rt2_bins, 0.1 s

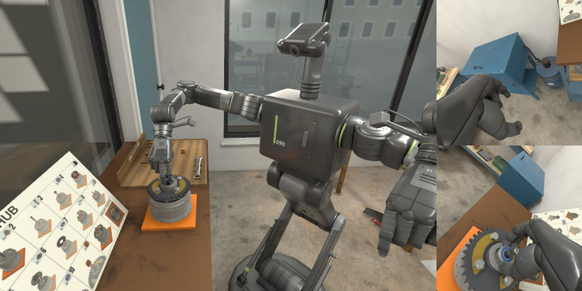R 420 -260 162, 0 0 -100, 65 76 0, 27, tips 15 24 125, 24 65 126, 6 67 125, -10 43 56, -22 42 51. L 359 358 301, 0 -1 -100, -100 1 0, 33, tips 15 -14 124, 15 -80 125, 6 -43 74, -10 -40 66, -21 -39 60. Base. Camera 774 378 617, -62 -66 -43, -73 68 0

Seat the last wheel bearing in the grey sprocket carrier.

0 128 128 127 128 128 128 222 128 128 128 128 128 128 128 128 128 128 128 128 128 128 128 128 128 128 128 128 128 168 128 128 128 128 128 128 128 128 128 128 128 128 128 128 128 128 128 128
